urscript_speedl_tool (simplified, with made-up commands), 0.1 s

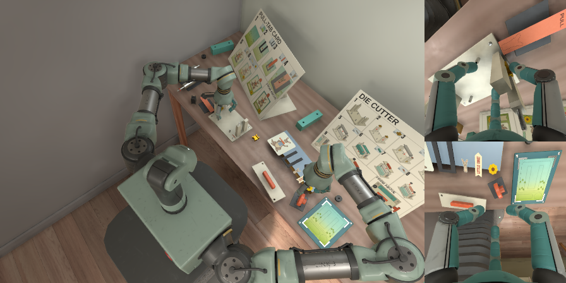R 335 925 329, 0 100 0, 8 0 -100, 45, tips 0 -31 146, 27 15 147, -26 15 147. L 37 1067 773, -2 100 0, -58 -2 81, 63, tips 0 37 147, 35 -24 147, -34 -19 147. Base. Camera 1110, -1 87 49, 100 1 0

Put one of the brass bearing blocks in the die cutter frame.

right: speedl(in_tool([-0.004, 0.002, -0.002, 0.00, 0.00, 0.00]), a=5)
right: rq_move(172)
right: set_thumb([0.000, 0.000, 0.000])
right: set_index([0.000, 0.000, 0.000])
right: set_middle([0.000, 0.000, 0.000])
left: speedl(in_tool([0.006, 0.003, -0.164, 0.00, 0.00, 0.00]), a=5)
left: rq_move(131)
left: set_thumb([0.000, 0.000, 0.000])
left: set_index([-0.014, 0.013, -0.006])
left: set_middle([0.023, 0.003, 0.000])
set_base([0.000, 0.000, 0.00])
